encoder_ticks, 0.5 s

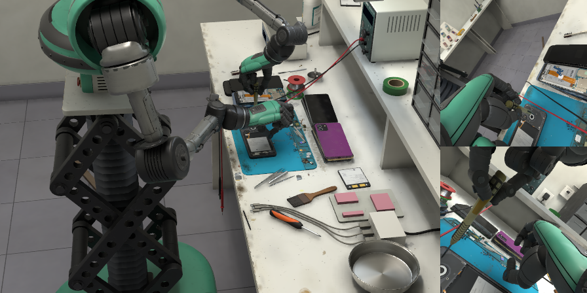R joints 14 18 -68 92 119 52 -89, 427 52 814, 60 12 -79, 77 16 62, 15, tips 17 26 106, 17 68 108, 7 44 74, -10 40 66, -21 39 59. L joints 66 29 -86 90 83 -113 -150, 364 138 888, 2 1 -100, 82 -57 1, 6, tips 15 -36 124, 23 -56 125, 6 -57 124, -10 -43 57, -22 -42 51. Torso joints 345. Base. Camera 75 -1509 1888, 9 81 -58, 99 -12 -1
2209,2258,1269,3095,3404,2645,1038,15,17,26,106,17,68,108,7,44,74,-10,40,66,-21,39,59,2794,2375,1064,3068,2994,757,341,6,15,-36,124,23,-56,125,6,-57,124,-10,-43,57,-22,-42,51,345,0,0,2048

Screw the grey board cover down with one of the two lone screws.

2208,2258,1269,3097,3405,2645,1037,15,17,25,107,17,68,108,7,44,74,-10,40,66,-21,39,59,2698,2501,1216,3073,3154,948,794,0,15,-39,124,23,-55,125,6,-56,124,-10,-42,60,-21,-41,53,344,0,0,2048
